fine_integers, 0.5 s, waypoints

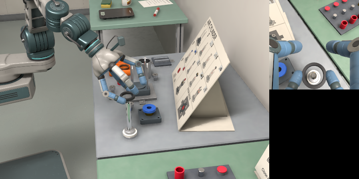R 432 -558 186, 49 -51 -71, -86 -13 -50, 67, tips 0 -42 158, 42 0 157, 0 44 158, -44 0 158. Base. Camera 97 -1490 767, 30 81 -51, 93 -37 -4
43205,-55789,18568,20189,-20685,11986,6721,0,-4225,15759,4230,0,15735,0,4396,15791,-4379,0,15757,0,0,0

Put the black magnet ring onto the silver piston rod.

43311,-55760,8800,20113,-20750,11963,5185,0,-4252,15784,4232,0,15767,0,3304,15496,-3279,0,15557,7,-2,3
